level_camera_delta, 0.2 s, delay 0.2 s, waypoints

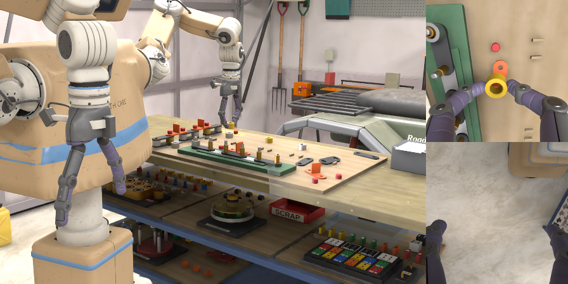R -180 281 769, 0 100 0, 41 0 91, 126, tips 0 -74 146, 0 74 147. L 61 360 1739, 1 100 1, 63 -1 77, 22, tips 0 19 145, 0 -20 146. Base. Camera 469, 0 24 97, 100 -1 0

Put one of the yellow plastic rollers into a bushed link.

R500500500500500500500 L443504438499500501486t500493498i500512496 B500500500
